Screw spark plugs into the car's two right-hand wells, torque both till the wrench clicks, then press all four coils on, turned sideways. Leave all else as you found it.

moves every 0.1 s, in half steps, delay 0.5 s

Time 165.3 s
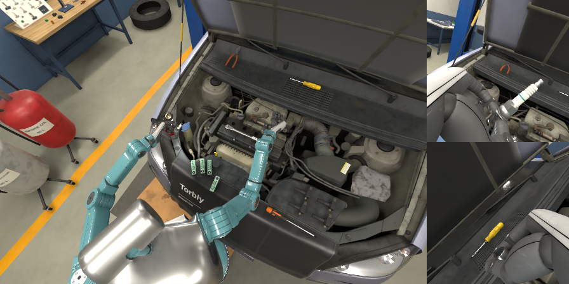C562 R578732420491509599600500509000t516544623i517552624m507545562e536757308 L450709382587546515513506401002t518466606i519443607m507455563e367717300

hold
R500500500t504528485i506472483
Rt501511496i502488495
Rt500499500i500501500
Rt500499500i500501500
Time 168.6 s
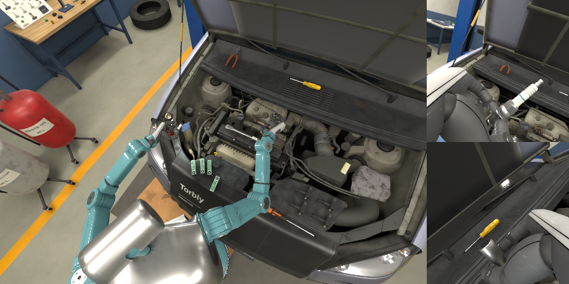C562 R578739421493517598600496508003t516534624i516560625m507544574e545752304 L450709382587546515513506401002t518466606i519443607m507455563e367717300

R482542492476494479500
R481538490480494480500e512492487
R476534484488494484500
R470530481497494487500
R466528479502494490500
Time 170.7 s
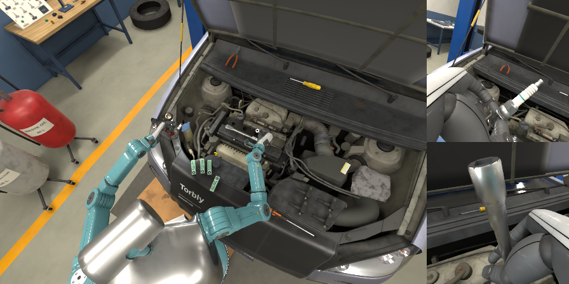C562 R565765414496546589592466522000t515536625i517556626m506544575e545757294 L450709382587546515513506401002t518466607i519443607m507455563e367717300

Rt501509497m500500497
Ri501494498m500500497
R498500507497500500500t501509497i501494498m500500497
R490500540487498498500t501508498i501494498m500500497e511474543
R488500577477498498500t501507498m500500497
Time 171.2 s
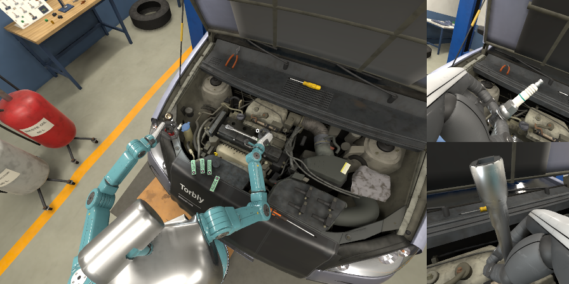C562 R565765414496546589592466522000t515539624i517550624m506545573e545757294 L450709382587546515513506401002t518466607i519443607m507455563e367717300

R508500594473502502500m500500497
R538502589475506508500t500507497i501495498m500500497
R569500567481510514500i501496498
R588500543487514519500t500503498i500499499m500500498
R597498508497516521500t500499500i500502500m500498499
R597500477506514519500m500498500
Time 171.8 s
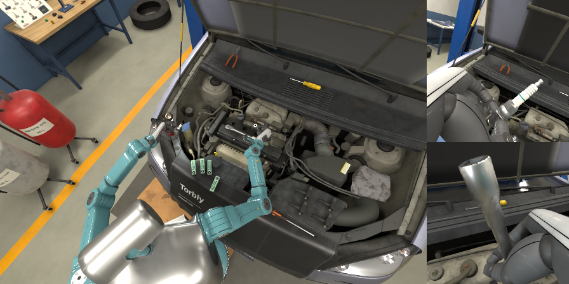C562 R563766422496553585591467525000t516539624i517550624m506546568e545752303 L450709382587546515513506401002t518466607i519443607m507455563e367717300

R583502443514512517500t500501500i500499500m500498502
R559502422519510513500t501506498i501495498m500499501
R524500412524504506500t500508498i501493498m500500499
R496498408526498499500m500500498e519566385
R466500413523494493500t500504499i500497499m500500497
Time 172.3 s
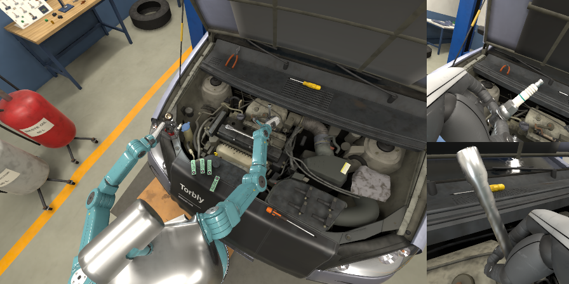C562 R580766437496564577596483520000t515539623i517552624m506546565e541738324 L450709382587546515513506401002t518466607i519443607m507455563e367717300

R441498424519494486500t500503499i500498499m500500498
R417498453514492480500
R403498484506490476500t500504498e454550466
R402498522496488477500t500507498i501495498e470524505
R412500551489488481500e483502539
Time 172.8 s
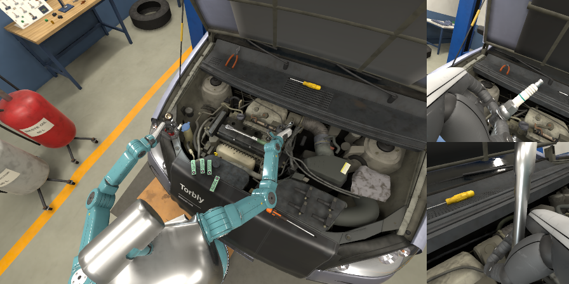C562 R592766418495549587599489513000t516540623i517551624m506545565e551746303 L450709382587546514513506401002t518466607i519443607m507455563e367717300

R435500578481492487500e495480573
R464500593475496493500e501460595
R502500597473500500500t500507497e503442606
R535502589475504508500
R568502568481510514500
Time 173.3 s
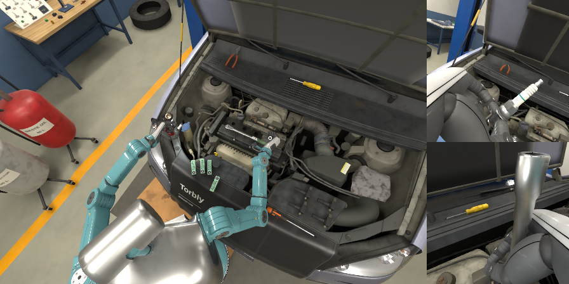C562 R572765409496543590594471519000t515540623i517551624m506546564e541761290 L450709382587546514513506401002t518466607i519443607m507455563e367718300

R588500546486514517500t500504498i500499499
R598500512494516521500t500499500i500503501m500500501
R599500480503516521500m500499503
R584502447513514518500t500501500i500499500m500499504
R563502423520510514500t500506499i501493498m500499502
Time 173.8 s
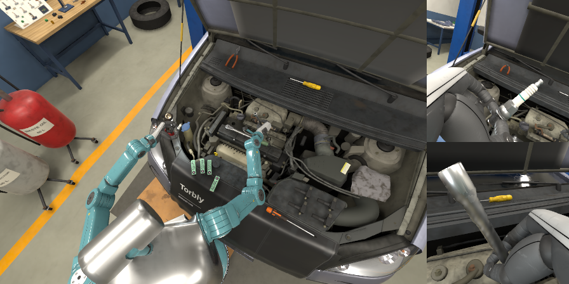C562 R566766431496560580592471527000t516540623i517551624m506545563e539750314 L450709382587546515513506401002t518466607i519443607m507455563e367717300

R529502408525504507500t499508498i501490497m500500499e534564393
R499500402527500500500m500501498e509578383
R466500407525496492500t498507498i501492497m500501498
R438498424521492484500m500501498
R415500452511490479500t500507498
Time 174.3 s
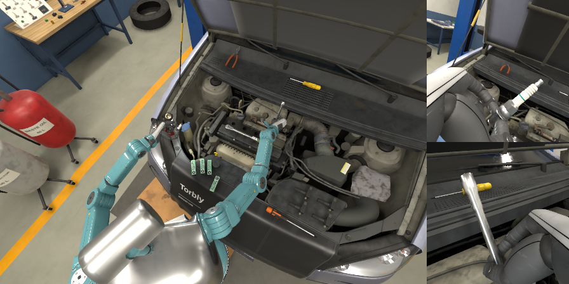C562 R589766432496561579598488515000t516538623i517555625m506544566e542739322 L450709382587546515513506401002t518466607i519443607m507455563e367717300

R403500484504490478500
R404500521496490477500i501493497
R412502551490490479500e473506537
R437502577483492486500e495480568
R465502594475494493500e504460592
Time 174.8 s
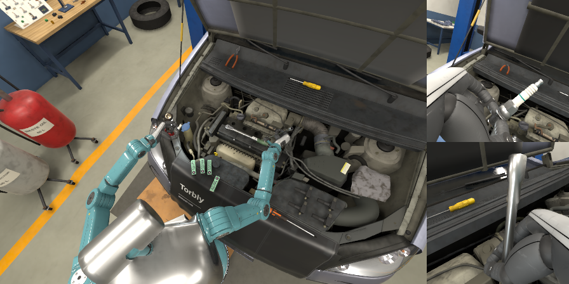C562 R586765410495543590598483514000t516541623i517551624m506545564e543758294 L450709382587546514513506401002t518466607i519443607m507455563e367717300

R503500598473500500500t500504499i500496499e508442607
R535500592474506507500t500502499i500497499
R566498570481510514500i500498499m500499501 Lt500493496i501505498
R588498546487514519500t499500500i500499500m500499502
R599500509496516520500m500499503
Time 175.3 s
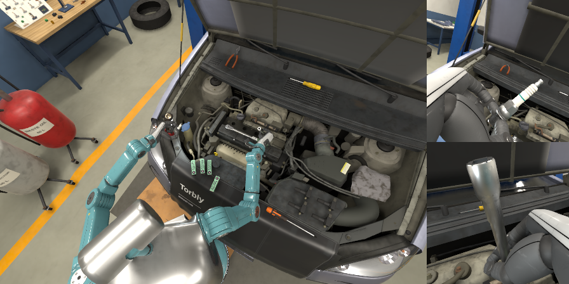C562 R564765416496549587592467523000t516541623i517551624m506545563e534763298 L450709382587546515513506401002t518466607i519443607m507455563e367717300

R598500478504516520500i500499500m500499503
R584502447513514518500t500505498i501495498m500500503
R565502425520510514500t500509497i501491497m500501500
R530500410525504507500t500509497m500501498
R499498402526500499500m500500497
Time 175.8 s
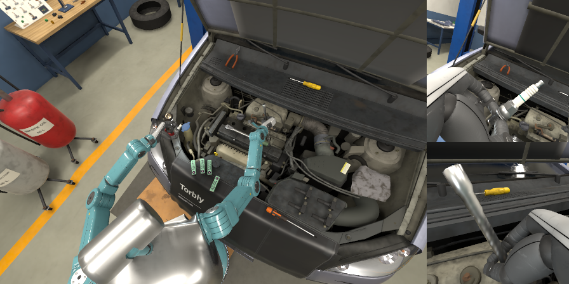C562 R575766437496564577595479523000t516540623i517552625m506545564e535745324 L450709382587546515513506401002t517466606i519443608m507455563e367717300

R465500408523496490500i502492497m500500497e491576386
R437498425521492484500
R414500453513490481500t500508498
R403500484504488478500
R404500521496488477500
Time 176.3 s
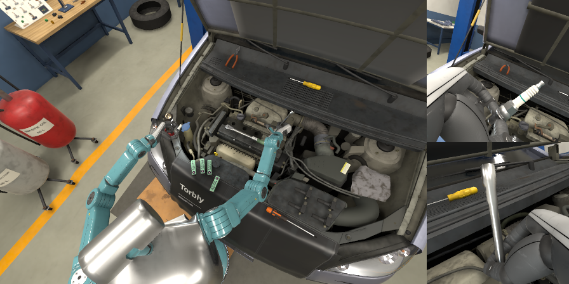C562 R593766423495553585599490512000t517541623i517552625m506545566e543748313 L450709382587546514513506401002t517466606i519443608m507455563e367717300

R412500548490490479500i500492496
R445500540492494488500t500508497
R479500518i501491497
Rt500503499i501496499
Ri501496499m500500501
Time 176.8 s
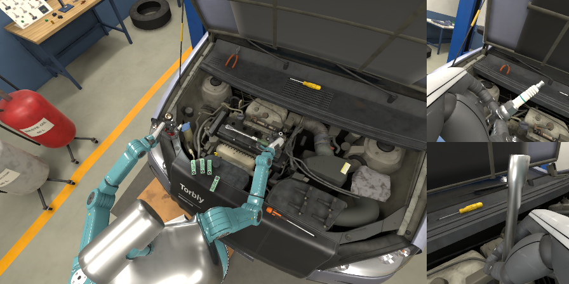C562 R577765407495542591595475517000t516541624i518551625m506545563e535765291 L450709382587546514513506401002t517466606i519443608m507455563e367717300

Rt500502499i501497499
Rm500500502e512496495
Re532486491
Rm500499502e550476488
Re558468487
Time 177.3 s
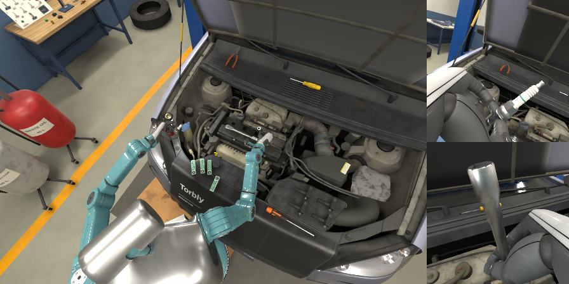C562 R565765414495547588592467522000t516541624i517552625m506545563e529766296 L450709382587546515513506401002t517466606i519443608m507455563e367717300

Rm500500501e560462490
Rt500504499e559454494
Re558450497
Rt500503499e548454500
Rt500504499 L500500500
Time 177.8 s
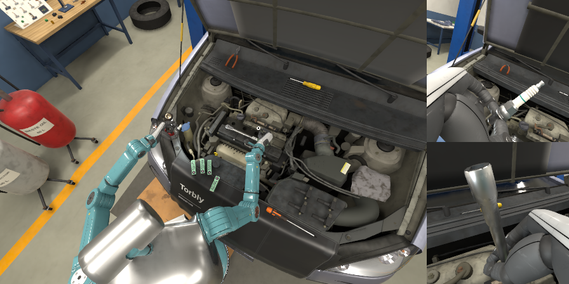C562 R565765414495547588592467522000t516540624i517552625m506545565e535763295 L450709382587546515513506401002t517466606i519443608m507455563e367717300

R500500500t500503499
hold
hold
hold
R490502543487498498500
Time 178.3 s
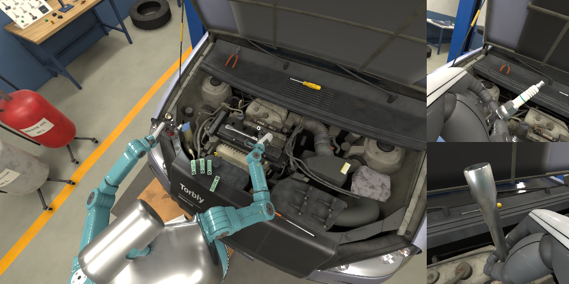C562 R565765414495547588592467522000t516540624i517552625m506544565e549752294 L450709382587546515513506401002t517466606i519443608m507455563e367717300

R486502584476498497500 Lt502494497i501506497
R509500598474502501500
R538500589477506507500t500504498i500496498
R569496567482512513500t500503499i500498499
R588496543486514517500t500501500i500499500
R597500508496516520500t499501500m500499501
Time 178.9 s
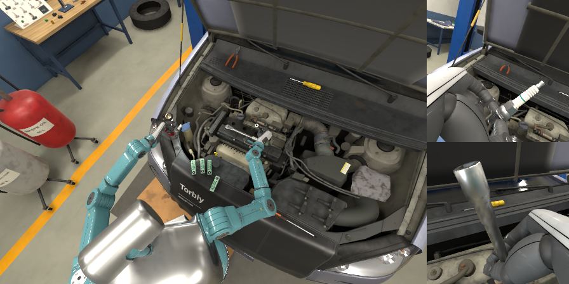C562 R563766419495551586591467525000t516540624i517552625m506545565e550751297 L450709382587546515513507401002t517466606i519443608m507455563e367717300

R597500477504516520500m500499502
R584502445513514518500t500504498i501496498e547494456
R563502423519510513500t500509497i501492497e559514416
R527500415524502506500t499510497i501491497m500501498e547542395
R500498415524500500500t500507498i501493497m500500497e524556391
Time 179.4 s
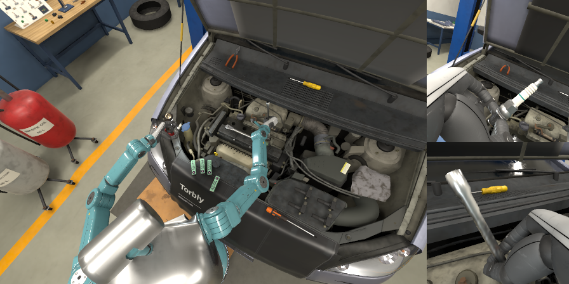C562 R578766437495564576596481522000t516539624i517552625m506544566e542739322 L450709382587546515513506401002t518466606i519443608m507455563e367717300

R473500417520496493500t500508498i501491497m500500497e503566394
R447500424519494486500m500501498e481572402
R423498445515492481500m500501498
R405498474507490478500t501508497i502491496
R403500511499488477500t501509497i502490496
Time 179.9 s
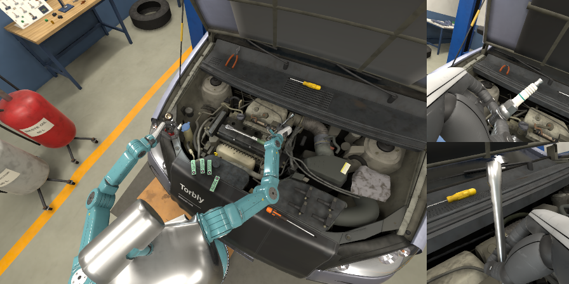C562 R593766421495551586599490512000t516541623i517552625m506544566e552739310 L450709382587546514513506401002t518466606i519443608m507455563e367717300

R408504543490488479500e478510533
R429502570483492483500e493486568
R456502589478494490500e497466593
R492502597475498498500e494450606
R526502594476504505500e487440610
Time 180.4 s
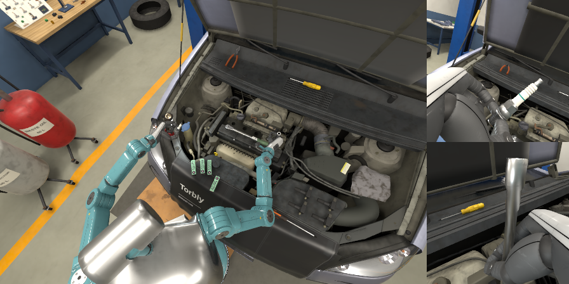C562 R576765407495542591595474517000t516541624i517551625m506545563e548755288 L450709382587546515513506401002t518466606i519443608m507455563e367717300

R559500576478510511500t500504499i500495499
R583498555483514517500t500503499i500497499m500500501
R596498522493514519500t500502499i501498499m500499503
R599498488502516520500t500503499i501497499m500499504
R589502456511514519500t500509498i501496499
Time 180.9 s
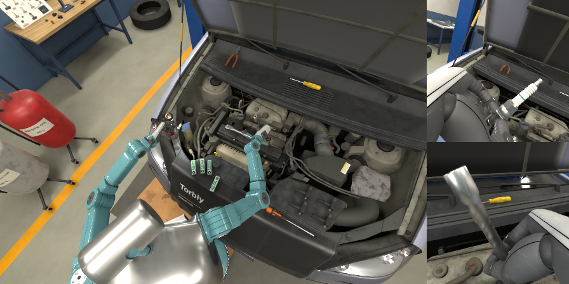C562 R564766428495558582591469527000t516541624i517551625m506545563e544751306 L450709382587546515513506401002t518466606i519443608m507455563e367717300

R571502430519512515500t500514496i501492497m500500501
R540502412522506510500i501491497m500501498
R508498403525500502500i501489496e526568381
R475498408524496495500m500501498
R449498417522494486500m500500499
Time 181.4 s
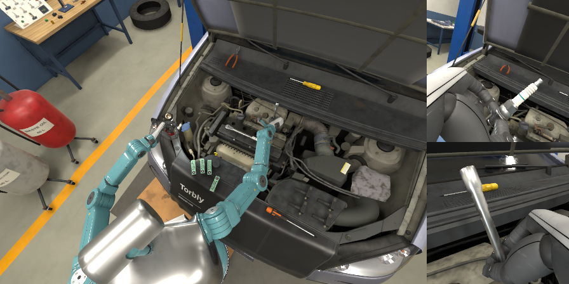C562 R586766435496563578597486517000t516538624i517550625m506544566e541737324 L450709382587546515513506401002t518466606i519443608m507455563e367717300

R423498442515492481500t500512496m500500499
R407500473507490478500
R403500511499488477500e461532495
R406500545492488478500t501509497i502492497e475510530
R427502572483492483500i501492497m500500501e492488563
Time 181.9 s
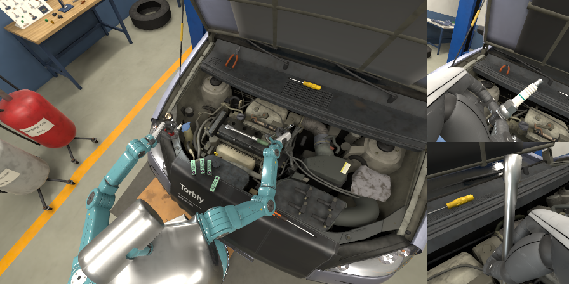C562 R589765413495546589598486513000t516541625i517550625m506545564e549750300 L450709382587546514513506401002t518466606i519443608m507455563e367717300

R456502589476494491500t501513496i502488496m500500502
R492502597475498498500t501514496m500500501
R525500595474504504500i502489496
R557500578478510511500m500500499
R583498555485512516500t500510497i501492497m500500498
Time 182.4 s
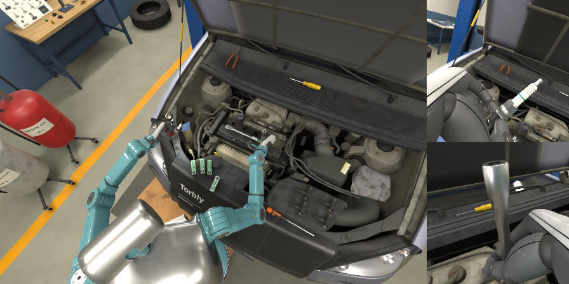C562 R566765413495546589592468522000t515540625i517550625m506545563e539761291 L450709382587546515513506401002t518466606i519443608m507455563e367717300

R595498520493514519500t500506498i501496498m500499500
R600498487503516521500t500509497i501493498m500499503
R589502456511514519500t501513495i502490496
R573502431519512515500t501515495i502489496m500501500
R541502413522506510500t501512496e548548400
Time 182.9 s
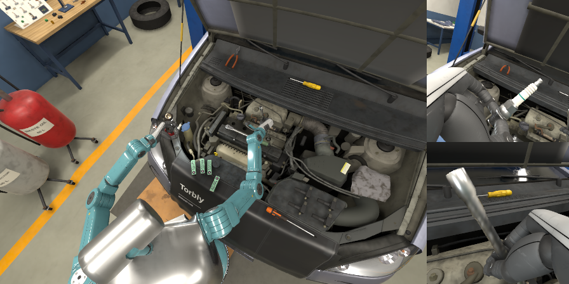C562 R571766435496563577594475525000t515540625i517550625m506545563e538748318 L450709382587546515513506401002t518466606i519443608m507455563e367717300

R508500403525500502500t501512496i502486495m500501498e532562379
R474498406524496495500t499513496i501487495
R446498417522494486500
R423498442515492481500t499514495
R405498474507490478500
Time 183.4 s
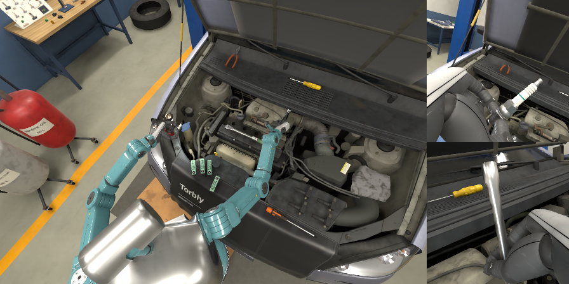C562 R592766427495556582599490513000t516541625i518551626m506545564e543742319 L450709382587546514513506401002t518466606i519443608m507455563e367717300

R403498511499488477500e459532493
R408500543490488477500e474510528
R436500545490492485500t501505499i500498500e488498535
R470500524495496494500t502514495i502488495m500499503
Rm500499502
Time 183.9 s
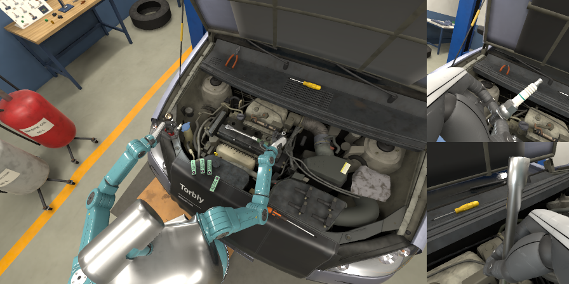C562 R581765407495542591596478515000t515541625i518550625m506545563e542759292 L450709382587546514513506401002t518466606i519443608m507455563e367717300

R500500500500500500500t501515495m500500501
Rt501513496i499490496m500500499
Rt502514496i500488495m500500498
Rt502514496
hold
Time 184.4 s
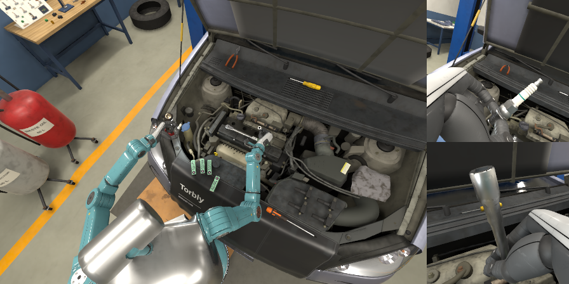C562 R564765414495547588591467523000t515540625i519549625m506545564e536763295 L450709382587546515513506401002t518466606i519443608m507455563e367717300

hold
hold
Rt502512496m500501499
Rt501506497i499493497m500501500
Ri499494498m500500502
Rt501505498i500495498m500499503
